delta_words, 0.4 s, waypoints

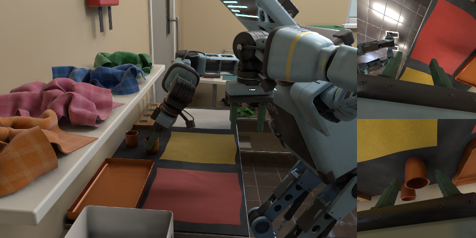R -96 452 1029, -50 87 7, -15 0 -99, 75. L 174 310 788, 0 100 -1, -100 0 -7, 59. Base. Camera 498, 0 34 94, 100 1 0

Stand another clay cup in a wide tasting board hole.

R left 2 down 3 tipaway 0 L right 0 B500500500
